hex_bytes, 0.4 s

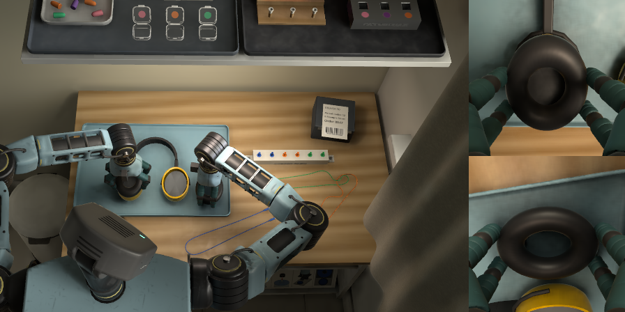R 22 1559 740, 0 100 0, -12 0 -99, 86, tips 19 -50 131, 19 52 132, -19 51 132, -19 -49 132. L -201 1528 740, 0 100 0, 100 0 2, 65, tips 19 41 131, 19 -41 132, -19 -40 131, -19 40 131. Base. Camera 2345, 5 88 47, 100 -6 0

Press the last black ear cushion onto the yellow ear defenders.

8008047FD8008008006738008008008008008008008008008008008007FC8038668008008008E380368B768800A016B08009EE6B380061B6AD800800800
